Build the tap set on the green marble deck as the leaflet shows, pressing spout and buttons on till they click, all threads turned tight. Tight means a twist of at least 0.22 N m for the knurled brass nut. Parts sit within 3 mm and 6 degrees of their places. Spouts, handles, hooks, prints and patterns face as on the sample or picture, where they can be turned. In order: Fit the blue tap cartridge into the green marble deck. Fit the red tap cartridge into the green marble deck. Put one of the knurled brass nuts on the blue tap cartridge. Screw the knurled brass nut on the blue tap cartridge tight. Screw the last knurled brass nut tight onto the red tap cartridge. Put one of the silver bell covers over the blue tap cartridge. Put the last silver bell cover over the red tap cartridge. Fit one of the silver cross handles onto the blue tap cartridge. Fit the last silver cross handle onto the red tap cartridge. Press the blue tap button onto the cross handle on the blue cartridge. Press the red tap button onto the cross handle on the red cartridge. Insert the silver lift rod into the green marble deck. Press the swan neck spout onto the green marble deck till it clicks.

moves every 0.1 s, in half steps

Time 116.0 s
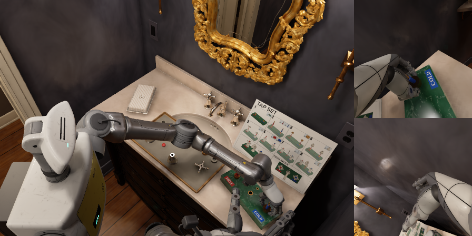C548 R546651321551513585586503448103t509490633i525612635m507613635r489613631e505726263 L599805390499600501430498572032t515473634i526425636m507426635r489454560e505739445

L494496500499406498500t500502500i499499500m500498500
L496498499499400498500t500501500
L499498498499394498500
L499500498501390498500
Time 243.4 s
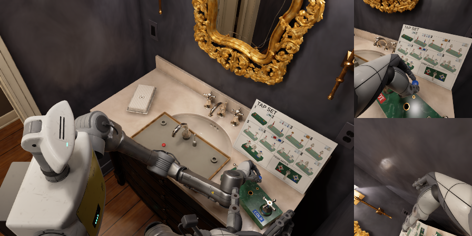C548 R546651321551513585585503448103t509490633i525612635m507613635r489613631e505726263 L590784417567574498496501400006t516466634i517435636m507452571r489455563e481773428

L526502401498522499500t501488496m500499497e527482460
L523502403498520499500t501488496i502511496m500499498r499499498e533474474
L519502424498516499500t501488497i502512496e530474484
L513502450500512500500t501489497e520482483
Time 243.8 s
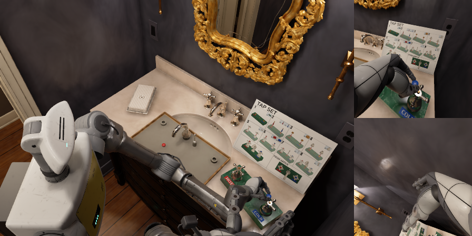C548 R546651321551513585585503448103t509490633i525612635m507613635r489613631e505726263 L596785394566574487480500402006t516465634i517435635m507451568r489453560e486769422

L506498475500508500500
Lt501490497i501509497
L496498501t501493498i501506498
Lt501494499i501505499m500501502r501501502
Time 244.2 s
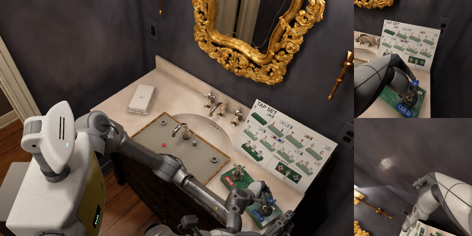C548 R546651321551513585586503448103t509490633i525612635m507613635r489613631e505726263 L598785390565574485477501403006t516466634i517435635m507451568r488453560e487768420

Lm500501503r501501503
hold
L497498503t501495499m500500502r500501502
hold
L497498503
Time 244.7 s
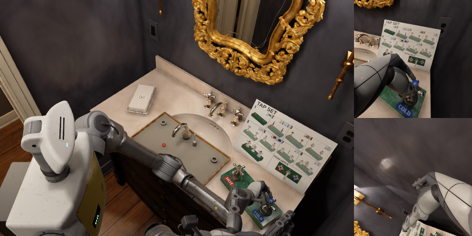C548 R546651321551513585586503448103t509490633i525612635m507613635r489613631e505726263 L597785390565574485477500403006t516466634i517434636m507452571r489455564e487768420

Lm500500501r500500501
hold
Li500505498m500500502
L498500501
L498502501498500501500
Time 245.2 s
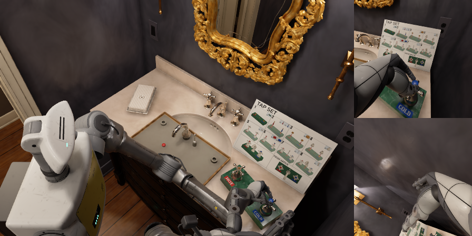C548 R546651321551513585586503448103t509490633i525612635m507613635r489613631e505726263 L597785390565574485477500403006t516466634i517434636m507452573r489455564e487768420

L498506501
L497506503500502500500i501506499
L497508503m500500499
L498508501
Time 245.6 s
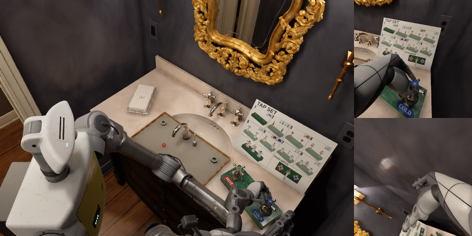C548 R546651321551513585586503448103t509490633i525612635m507613635r489613631e505726263 L597787390565575484476500403006t516466634i517434636m507452573r489455564e486769421

L498508499
L498508501
L498508501
hold
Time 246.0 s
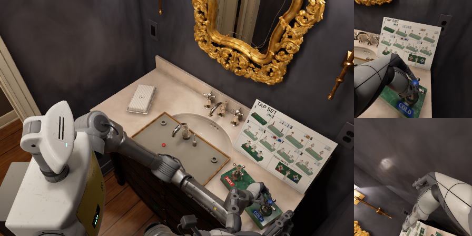C548 R545650321551513585586503448103t509490633i525612635m507613635r489613631e505726263 L597788390565574484476500403006t516465634i517434636m507452572r489455564e486769420

Lt501493498i501508498r500500499
Lt501492498i501509497m500500498
Lt501491498i501510497m500499497r500499498
L499506502t501489497i502513496r500499498
L499508502t501486496i502514495m500499498r500499498
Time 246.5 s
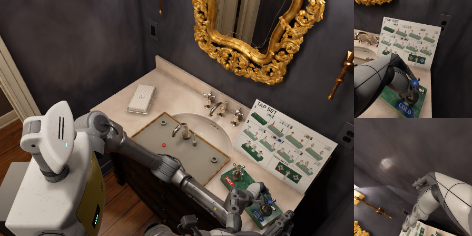C548 R545651321551513585586503448103t509490633i525612635m507613635r489613631e505726263 L597789390565574484476500403006t516465634i517435636m507452570r489454563e486769420

L499512502t501486495m500500498r500499498
L499514502t501486495i502514495
Lt501484495i502516495
Lt502479493i503522492
Lt503473490i505527488
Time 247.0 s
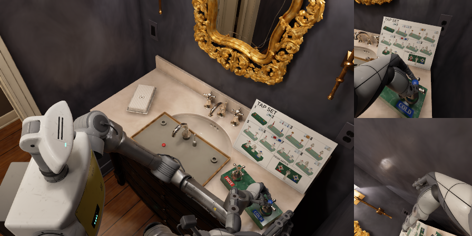C548 R545650321551513585586503448103t509490633i525612635m507613635r489613631e505726263 L597789390565574484476500403005t516464634i517435635m507452568r489453561e486769420

L499512502t503474490
Lt503475491i505526489
L499508502t502478492i504522491
L499502502t502480494i504520493
L499494502t501482494i503518493
L499488502t502483495i503517494
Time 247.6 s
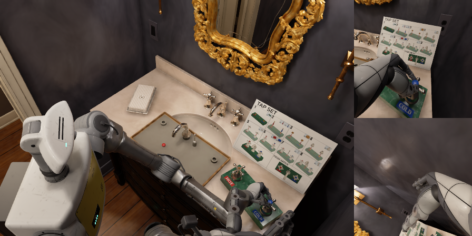C548 R546651321551513585586503448103t509490633i525612635m507613635r489613631e505726263 L597789390565574484476500403006t516465634i518435635m507452568r489453561e486769420

L499486502t502484495
Lt501484495i502516495
Lt502484495i502515495
Lt502484495
Lt501485495i502514495
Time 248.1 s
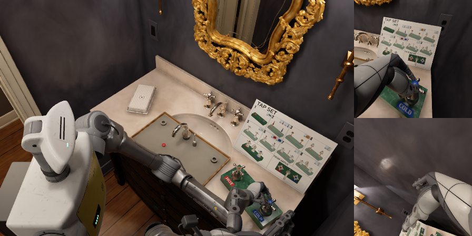C548 R546651321551513585586503448103t509490633i525612635m507613635r489613631e505726263 L597788391564575484476500403006t516465634i517436636m507452568r489453561e486769420

L498492501t501487496i502512496
L498498501t501488496
L498500501t501494498i501506498
Lt500499500i500501500
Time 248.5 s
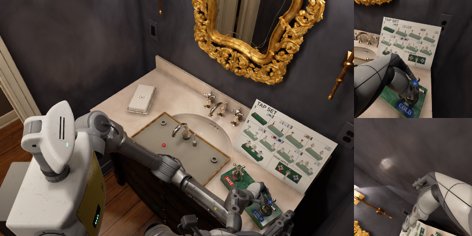C548 R546650321551513585586503448103t509490633i525612635m507613635r489613631e505726263 L597788391565574484476500403007t516466634i517435636m507452568r489453561e486769420

Lt500501500i500499500
hold
Li500499500
Lt500501500
L498498501t499505500i499495500m500500501r500500501
Lt499507500i500493500m500499504r500502505
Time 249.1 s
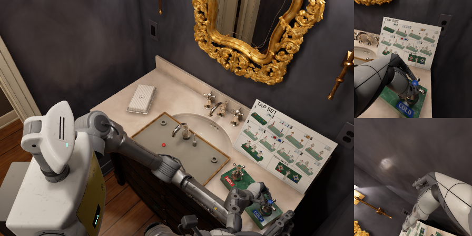C548 R546651321551513585586503448103t509490633i525612635m507613635r489613631e505726263 L597788390565574484476500403010t516468634i517433636m507452568r489453561e486769420

Lt499505500m500501505r500503507
Lt500501500m500501508r500503507
Lm499501505r500501505
Lm499499504r500500504
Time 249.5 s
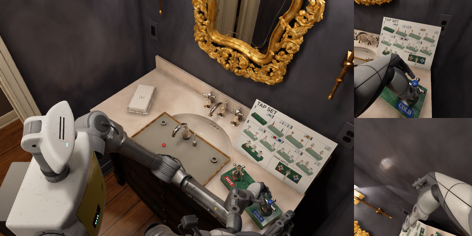C548 R546651321551513585586503448103t509490633i525612635m507613635r489613631e505726263 L597788390565574484476500403018t515473634i517426636m507453576r489456569e486769420

Lm500500502
Lm500500502
Lm500500502
Lm500500502
Lm500500502
L489490503
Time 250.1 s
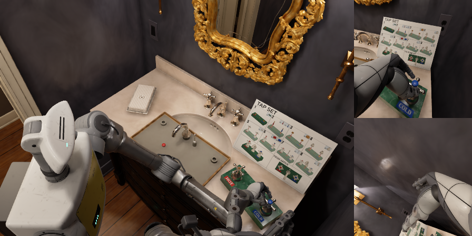C548 R546651321551513585586503448103t509490633i525612635m507613635r489613631e505726263 L597788390565574484476500403017t515472634i517426636m507453579r489456571e486769420

L475478507e496504513
L456478520500496500500e485514523
L437490535501490498500e467526527
L424502550501486498500e451534529
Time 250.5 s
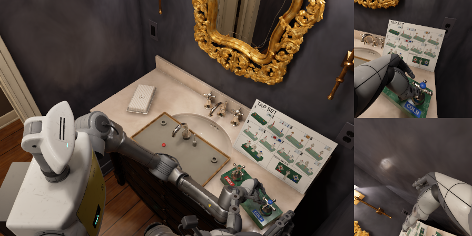C548 R546651321551513585586503448103t509490633i525612635m507613635r489613631e505726263 L589785394566574486479500402017t515472634i517426636m507453580r489456571e482773425

L415512558501482498500e442538532
L412516561501482496500e438538533
L414518564501482496500e436536533
L414520564501480498500e434532530
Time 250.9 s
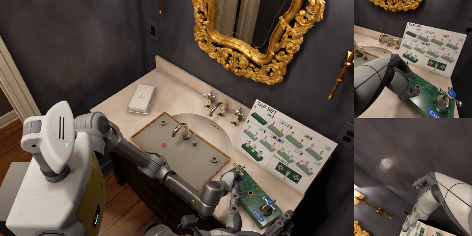C548 R546651321551513585586503448103t509490633i525612635m507613635r489613631e505726263 L571788407569573494491501400017t515472634i517426636m507453580r489456571e468781432

L412520563501480498500e435528528
L412518561501480496500e424530515
L412518561501480496500e414534495
L412518561501480498500e406534480
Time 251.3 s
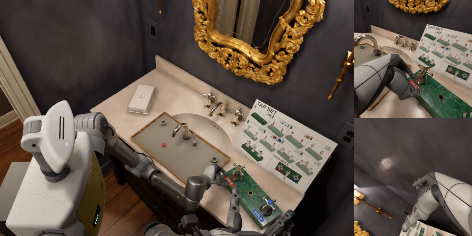C548 R546651321551513585586503448103t509490633i525612635m507613635r489613631e505726263 L555791419570571503503501400017t515472634i517426636m507453580r489456571e450788436

L412518563501480498500e411526490
L412520563503480497500e418516508
L412520563503480497500
L414520562501480496500e416510500
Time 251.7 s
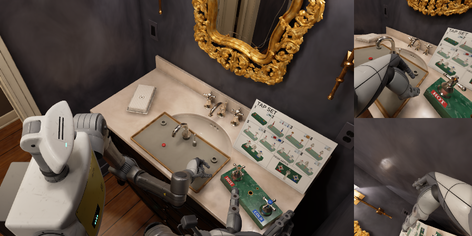C548 R545651321551513585586503448103t509490633i525612635m507613635r489613631e505726263 L536795432570570513517501401017t515472634i517426636m507453580r489456571e431792437

L414520564501480498500e413508490
L412518561501480498500e417502498
L412516561501480496500e420496509
L414518562503480497500e423492514
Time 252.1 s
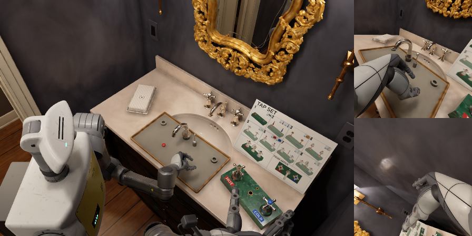C548 R546651321551513585586503448103t509490633i525612635m507613635r489613631e505726263 L518799446569568523531500405017t515472634i517426636m507453580r489456571e411793437

L414518562502480499500e422490501
L414518562501480498500e420488488
L414518562501480496500e420486482
L415518560501480496500e423482491
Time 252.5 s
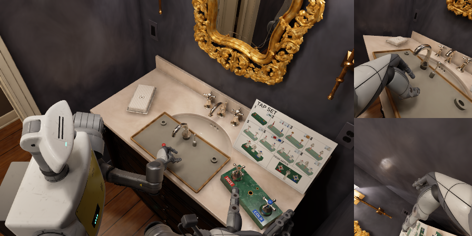C548 R546651321551513585586503448103t509490633i525612635m507613635r489613631e505727263 L497804462566567534545500411017t515472634i517426636m507453580r489456571e393790436

L415516560501480496500e430478502
L415516560501480498500e433476507
L415518558501482498500e436474504
L425514553502484499500e447476503
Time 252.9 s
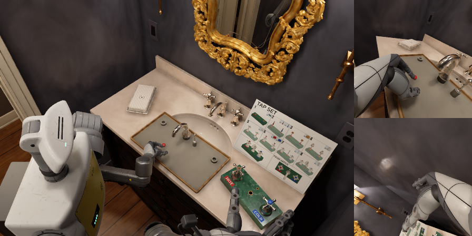C548 R546651321551513585586503448103t509490633i525612635m507613635r489613631e505727263 L479808475562565543557499418017t515472634i517426636m507453580r489456571e377784437

L443510541502488499500e462482501
L465506525501492498500e479488500
L485502508e496496501
L496500501500498500500
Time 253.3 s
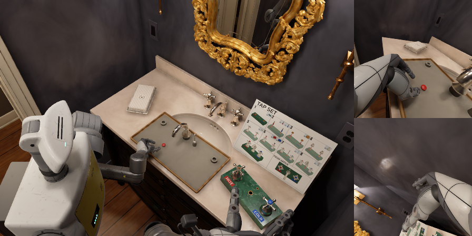C548 R545650321551513585586503448103t509490633i525612635m507613635r489613631e505727263 L470809481561564547562499422017t515472634i517426636m507453580r489456571e371781437

hold
hold
hold
hold
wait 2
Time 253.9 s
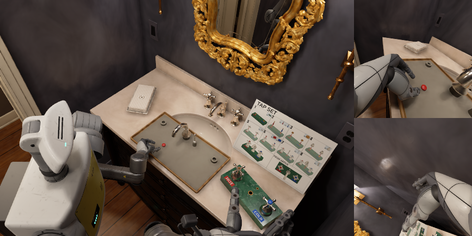C548 R546651321551513585586503448103t509490633i525612635m507613635r489613631e505727263 L470809481560564548563499422017t515472634i517426636m507453580r489456571e371781437

L509506505
L521512515
L529516521
L530518524501500502500
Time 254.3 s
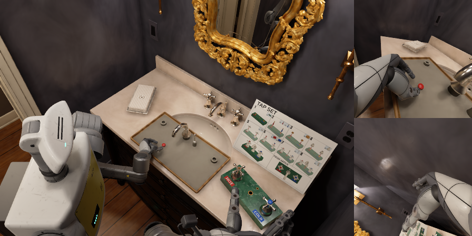C548 R546651321551513585586503448103t509490633i525612635m507613635r489613631e505727263 L475811483560564548562499422017t515472634i517426636m507453580r489456571e375783438

L523518520
L517518513
L512518510
L506516506e512506493
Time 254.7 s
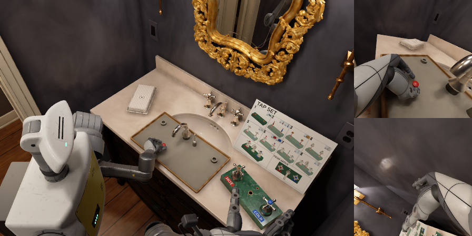C548 R546651322551513585586503448103t509490633i525612635m507613635r489613631e505727263 L479816487559564548562501422017t515472634i517426636m507453580r489456571e380785440

L501510502e507504490
hold
hold
Lt500499500i499504499
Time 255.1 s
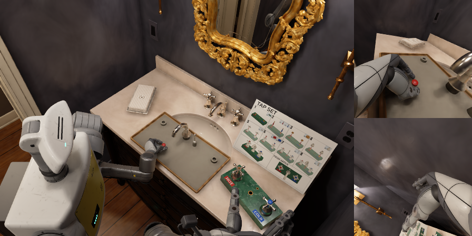C548 R546651321551513585586503448103t509490633i525612635m507613635r489613631e505727263 L480817487560564548563500422016t515472634i517426636m507453580r489456571e380785439

L498500501t501496500i500507499
hold
Lt500496500i500505500
Lt501496500i500504500
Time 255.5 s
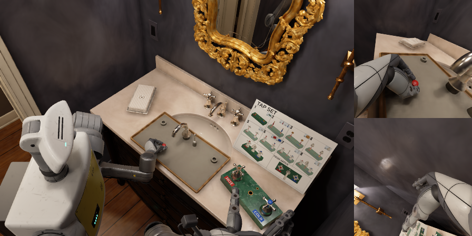C548 R546651321551513585586503448103t509490633i525612635m507613635r489613631e505727263 L480817487560564548562500422010t515468634i517433635m507453580r489456571e380785439

hold
Lt500496500
Lt500498499i500502499
Lt500494498i501507498m500500499r500500498
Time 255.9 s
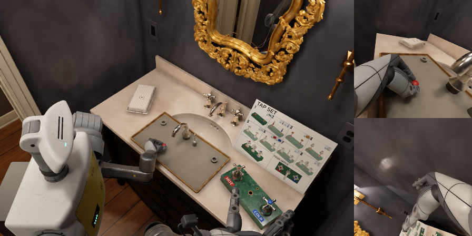C548 R546651321551513585586503448103t509490633i525612635m507613635r489613631e505727263 L480817487559565548562500422007t516467634i517434635m507452580r489456571e380785439

Lt501490497i502511497m500500496r500500497
Lt500493498i501507498r500500497
Lt500496499i500503499m500500497r500500497
Lt500496499m500500497r500500497
Lt500496499m500500497r500500497
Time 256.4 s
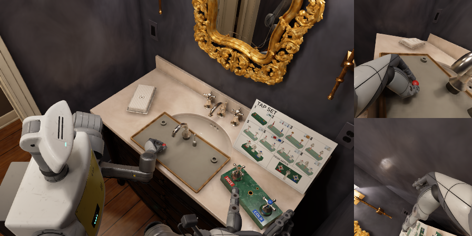C548 R546651321551513585586503448103t509490633i525612635m507613635r489613631e505727263 L480817487559565548562500422007t516467634i517435635m507452576r489456567e380785439

Lt500496499m500500497r500499497
L500496500
L501482496
L507466492
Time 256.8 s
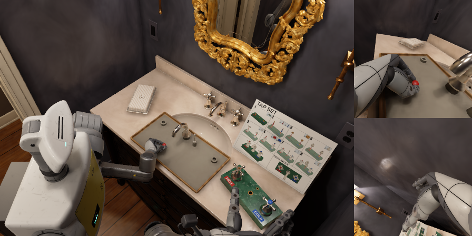C548 R546651322551513585586503448103t509490633i525612635m507613635r489613631e505727263 L480816487559565548562500422007t516467634i517435635m507452573r489455564e381786438

L527462473501506498500
L550462453501512498500e538514499
L564464440500516500500e551518499
L567464437500516500500e558520495
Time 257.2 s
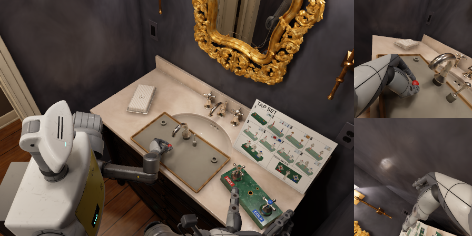C548 R546650321551513585586503448103t509490633i525612635m507613635r489613631e505727263 L490808478563564543556500417007t516467634i517435635m507452573r489455564e388788438

L569464438500516500500t500496499e561520491
L570464436500518500500t500496499e564518488
L567464437500518500500t500496499e566516489
L567462437499516498500t500496499e569514487
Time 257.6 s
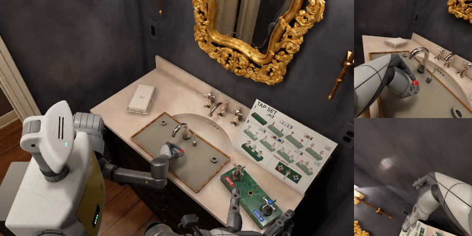C548 R546651321551513585586503448103t509490633i525612635m507613635r489613631e505727263 L505800464568565536546501411007t516467634i517435635m507452573r489455564e401792435

L568462435499516498500e572512484
L570464436500518500500e574508483
L569464438500518500500e574506483
L569464438500518500500e577502482
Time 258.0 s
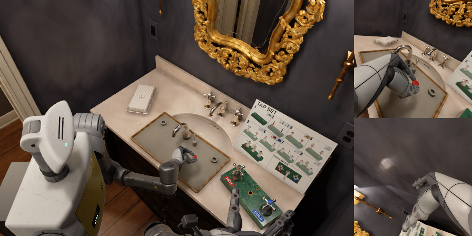C548 R546651321551513585585503448103t509490633i525612635m507613635r489613631e505726263 L519794452571565528536501407007t516467634i517435635m507452573r489455564e417794432

L569464438500518500500e577500482
L573464441499518498500e577496482
L576470448499518498500e577492486
L583474454500520500500t500495499i501505499m500500499e578488492
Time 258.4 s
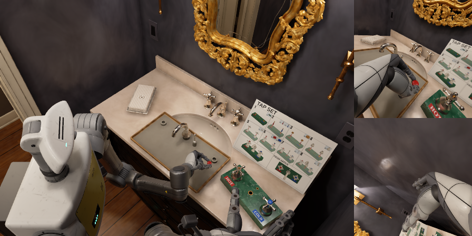C548 R546651321551513585585503448103t509490633i525612635m507613635r489613631e505726263 L538786437575564517523500403007t516467634i517435635m507452573r489455564e433794428

L590482467500520500500t500493498i501506498m500500498r500500499e578484497
L594490481498518499500t500492498i501508498m500500497r500499498e577482509
L595500498498516499500t500491498m500500497e578474540
L593506512500516500500t500490497i501509497r500499498e569470548
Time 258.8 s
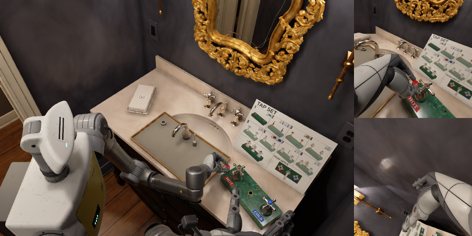C548 R546651321551513585585503448103t509490633i525612635m507613635r489613631e505726263 L556783431576565509511500401007t516466634i517435635m507452570r489454562e450789431

L574508516500514500500t501490497i502510497m500499498e549476532
L550506513499510498500t501489497i502511497e532484518
L523502507t501489497r500499499
Lt500489497
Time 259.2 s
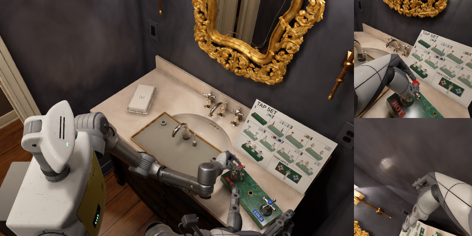C548 R546651322551513585586503448103t509490633i525612635m507613635r489613631e505726263 L571785433577564502503501400006t516466634i517436635m507451568r489454561e457786435

Lt501491498i501509497
Lt500494499i500505498
Lt500496499i500504498m500501502r500501502
Lt500495499i500504499m500501503
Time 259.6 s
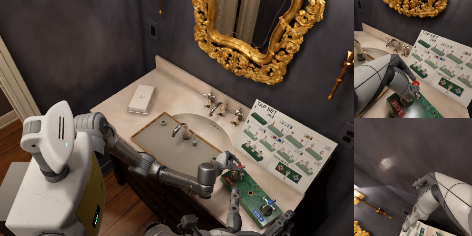C548 R546651321551513585586503448103t509490633i525612635m507613635r489613631e505726263 L571785433577564502503500400007t516466634i517436635m507451568r489453561e457786435

Lr500502503
L497498503m500500502
hold
hold
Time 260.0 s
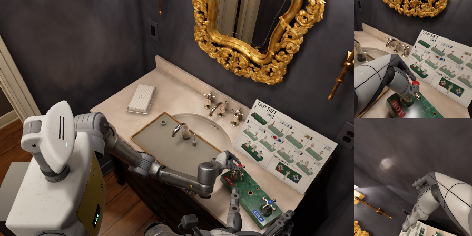C548 R546651321551513585586503448103t509490633i525612635m507613635r489613631e505726263 L571785434577564502503500400007t516466634i517435636m507452571r489455564e457786436

hold
L498502501
L496506501499502502500
L496508501
L496508501
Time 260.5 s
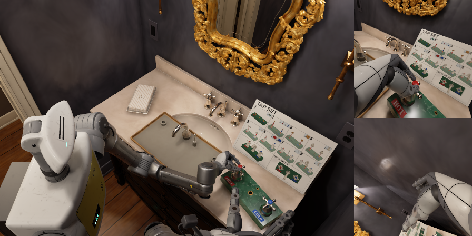C548 R546651321551513585586503448103t509490633i525612635m507613635r489613631e505726263 L570786434576565501502500400007t516466634i517435636m507452571r489455564e456786436

L498508501
L498508501
L498508501
L498508499
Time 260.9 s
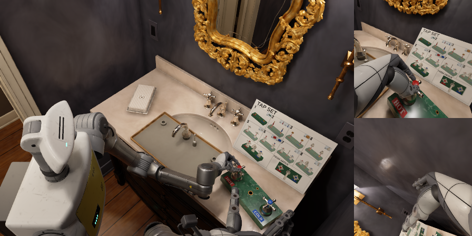C548 R545650321551513585586503448103t509490633i525612635m507613635r489613631e505726263 L570788434576565501502500400007t516466634i517435636m507452571r489455564e455786436

L500508500t500494498i501506498
Lt500493498i501507497m500500499
Lt500492498i501509497m500500498r500499498
Lt500491498
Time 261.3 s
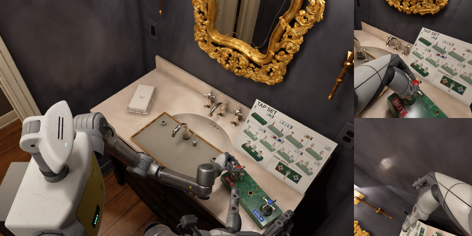C548 R545651321551513585586503448103t509490633i525612635m507613635r489613631e505726263 L570789434576564501502500400007t516466634i517435635m507452571r489455563e455786436

Lt501486496i502513496
L500508500t502475491i504524490
L500510500t504466485i507532484
L500512500t504467486m500500499
